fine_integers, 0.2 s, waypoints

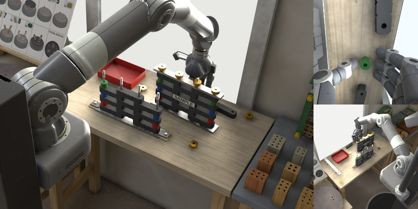R 748 -87 865, 0 0 -100, 100 8 0, 37, tips 0 -31 176, 30 29 178, 0 29 178, -30 30 178. Base. Camera -554 -716 1975, 66 40 -63, 56 -83 6
74840,-8689,86479,-21340,-23049,-1,3740,0,-3125,17559,3035,2946,17848,0,2945,17809,-3034,2951,17830,0,0,0

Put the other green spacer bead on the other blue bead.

74851,-8688,86464,-21345,-23053,-7,2872,0,-2475,17559,3034,2446,17848,0,2245,17809,-3034,2201,17830,-1,-2,-1
